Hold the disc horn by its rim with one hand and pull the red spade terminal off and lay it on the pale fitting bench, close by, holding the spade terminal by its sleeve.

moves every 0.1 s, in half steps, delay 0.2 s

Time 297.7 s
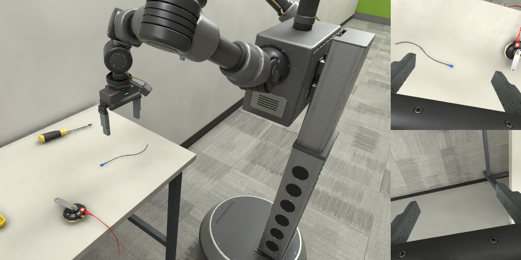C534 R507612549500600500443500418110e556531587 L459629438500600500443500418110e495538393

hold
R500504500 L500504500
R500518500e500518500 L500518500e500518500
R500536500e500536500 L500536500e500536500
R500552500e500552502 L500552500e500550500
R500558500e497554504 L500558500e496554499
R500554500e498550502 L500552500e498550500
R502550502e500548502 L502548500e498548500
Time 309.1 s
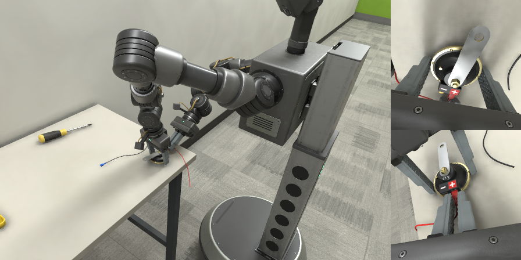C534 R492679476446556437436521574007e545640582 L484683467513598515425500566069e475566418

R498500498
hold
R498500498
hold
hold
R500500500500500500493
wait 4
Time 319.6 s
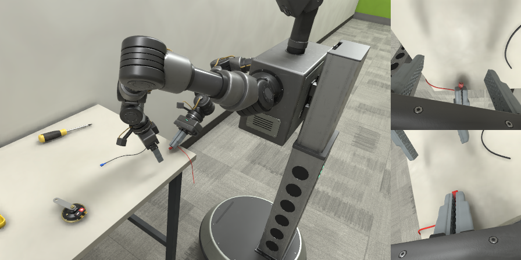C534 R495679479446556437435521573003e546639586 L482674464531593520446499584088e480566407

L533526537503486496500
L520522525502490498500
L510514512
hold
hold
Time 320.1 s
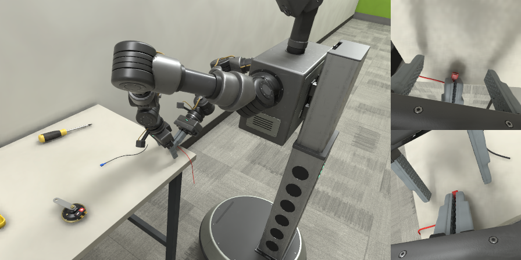C534 R495679479446556437435521573003e546639586 L492680476531592526435500576088e474571414

L500498500500500500460
L500496500500500500460
L500494500500498500460
hold
L500498500500500500460
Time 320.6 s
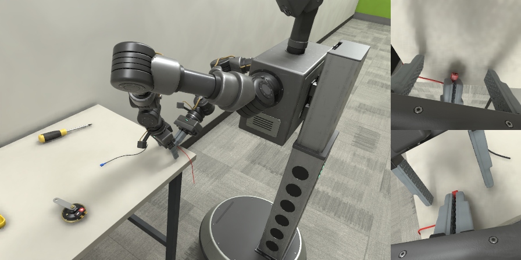C534 R495679479446556437435521573003e546639586 L492681477530591527434500575087e473572415

L500500500500500500460
L500500502500500500460
L502500500500500500471
hold
hold
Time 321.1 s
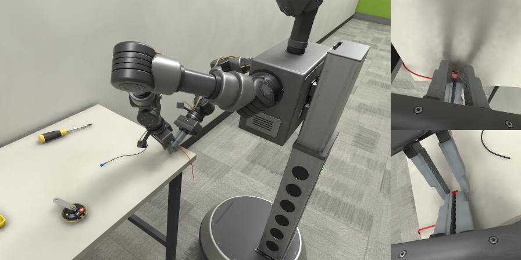C534 R495679479446556437435521573003e546639586 L492681477530591527434500575015e474572414

L500500500
hold
hold
R500498500500500500521
hold
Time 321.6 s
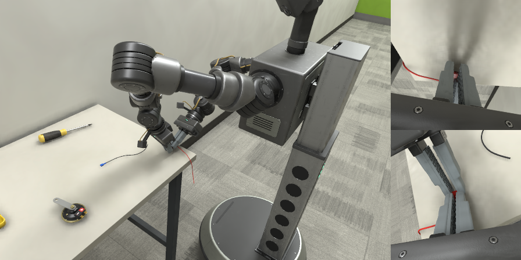C534 R495679479446556437435521573003e546639586 L492681477530591527434500575008e474572414

hold
hold
hold
hold
R504496503 L493496495
R511488508 L478490483500502502500
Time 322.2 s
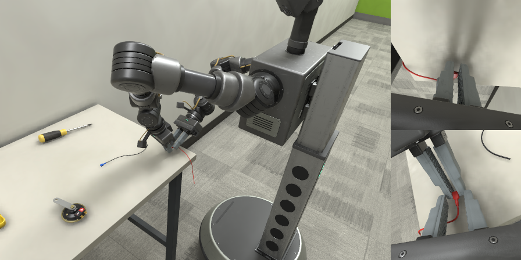C534 R495678479446556437435521573024e546638586 L492681477530591527434500575008e474572414

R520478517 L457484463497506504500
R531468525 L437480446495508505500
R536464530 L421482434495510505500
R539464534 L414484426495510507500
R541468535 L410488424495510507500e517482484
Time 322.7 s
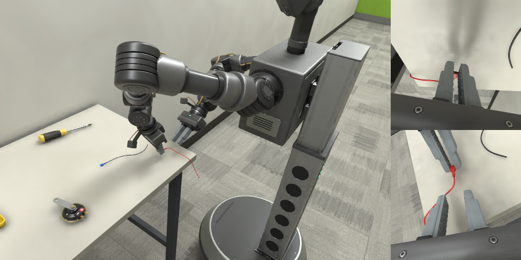C534 R499674482446556437435521573024e547636589 L483678469529593524437500577008e477570409

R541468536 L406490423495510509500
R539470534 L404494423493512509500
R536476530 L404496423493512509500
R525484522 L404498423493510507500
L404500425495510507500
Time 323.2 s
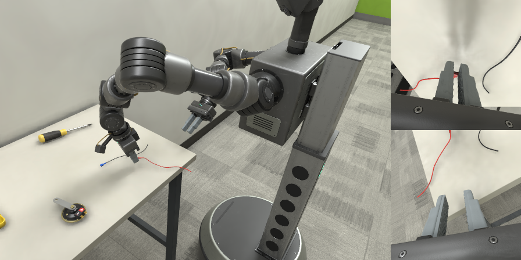C534 R509666491446556437436521573024e549631598 L462675451525595518444499583008e480566405

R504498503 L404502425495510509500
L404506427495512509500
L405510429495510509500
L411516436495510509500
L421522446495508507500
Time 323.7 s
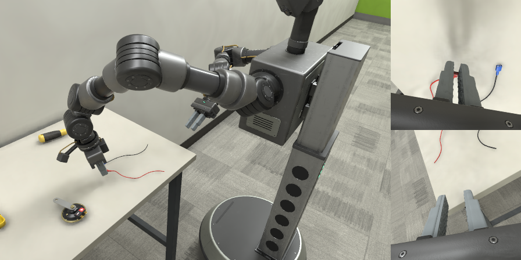C534 R511665493446556437436521573024e550629601 L439676432521597512451499587008e477567411

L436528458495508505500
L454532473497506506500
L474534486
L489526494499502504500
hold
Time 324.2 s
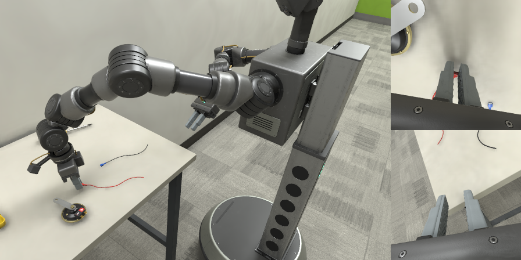C534 R511665493446556437436521573024e550629601 L424682422517598508457500590008e470576418

L500506500
hold
hold
L498502500
hold
hold
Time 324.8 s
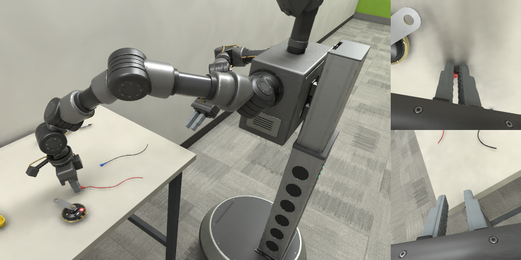C534 R511665493446556437435521573024e550629601 L423683421517598508458500591008e469578419

hold
L500500500500500500500
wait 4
L500500500500500500516
hold
hold
hold
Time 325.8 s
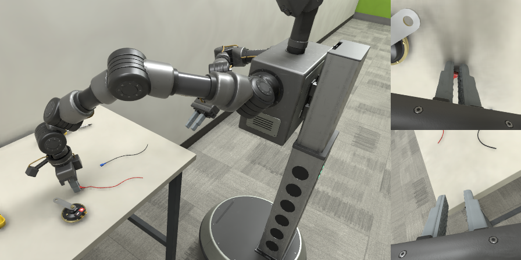C534 R511665493446556437435521573024e550629601 L422683421517598508458500591008e469578419

hold
hold
L500492500
L498480498
L495460491500500502500
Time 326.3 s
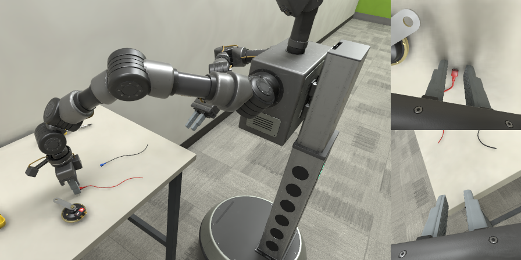C534 R511665493446556437435521573024e550629601 L422683421517598508458500591024e469578419

L494438485
L494422475
L495418465
L496428459
L498440459
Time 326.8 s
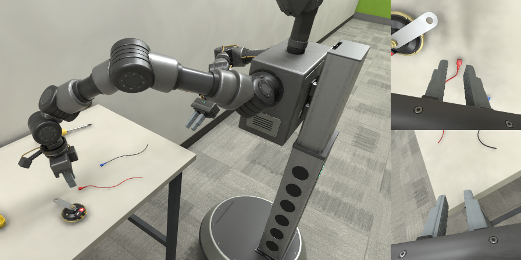C534 R511665493446556437435521573024e550629601 L421671417516598508458500591024e472572418

L501460468
L500480484
hold
hold
hold
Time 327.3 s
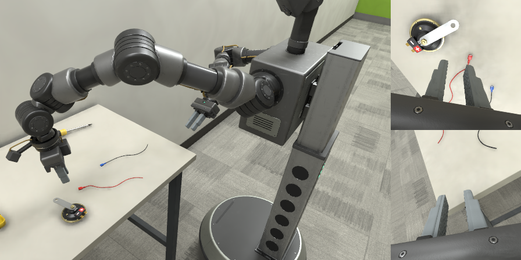C534 R511665493446556437435521573024e550629601 L421660410516598508458499591024e475566417

hold
hold
hold
hold
hold
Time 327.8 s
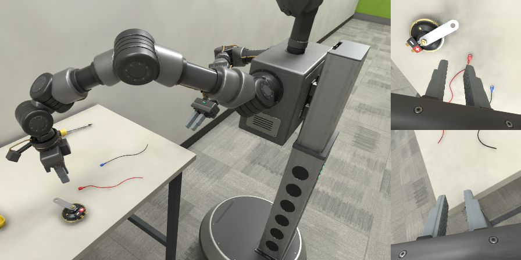C534 R511665493446556437435521573024e550629601 L421661410516598508458500591024e475566417

hold
hold
hold
hold
hold
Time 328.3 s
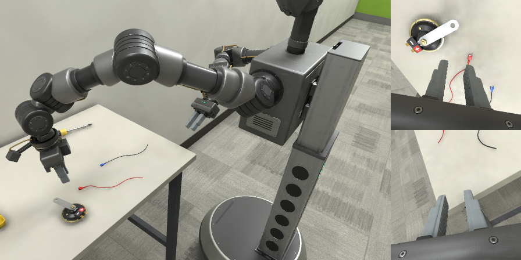C534 R511665493446556437435521573024e550629601 L421661410516598508458500591024e475566417

done
